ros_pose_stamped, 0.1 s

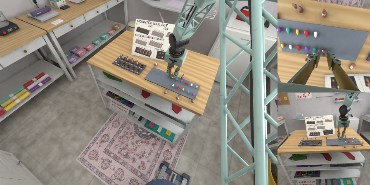R 801 398 56, 24 0 -97, 0 100 0, 30. Camera 44 249 777, 52 31 -80, 51 -86 0
pose: {position: {x: 0.8010, y: 0.3978, z: 0.0558}, orientation: {x: 0.000, y: 0.993, z: -0.002, w: 0.122}}
gripper: {position: 0.0298}

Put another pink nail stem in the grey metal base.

pose: {position: {x: 0.8011, y: 0.3978, z: 0.0508}, orientation: {x: -0.001, y: 0.992, z: 0.000, w: 0.123}}
